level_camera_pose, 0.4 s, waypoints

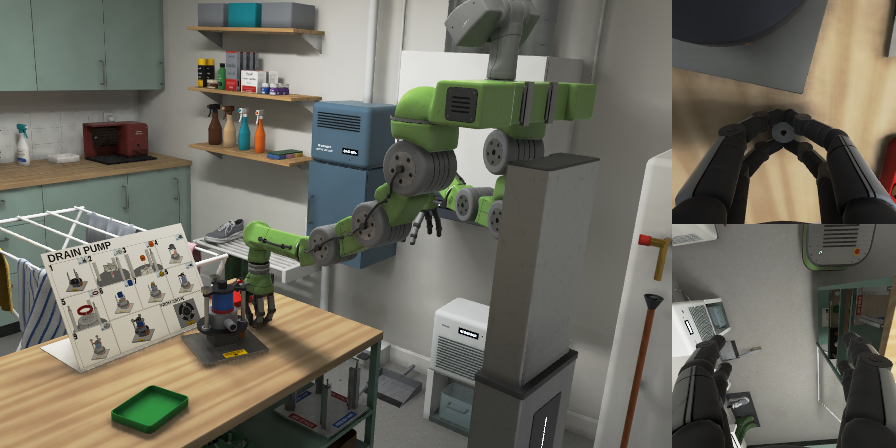R 309 549 1916, 0 100 0, -69 0 -73, 126, tips 18 -74 147, 18 74 147, -18 74 147, -18 -74 147. L -187 743 1623, 0 100 0, -68 0 73, 0, tips 19 6 147, 18 -7 147, -18 -7 146, -18 7 146. Base. Camera 759, 1 26 96, 100 -5 0
R577637729500600500431500427126t500500500i500500500m500500500r500500500 L453686656500600500432500573000t500500500i500500500m500500500r500500500 B500500500

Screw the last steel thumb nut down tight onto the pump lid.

L453684656500600500428500569000t500488495i500517492m500515493r500485493 B500501500
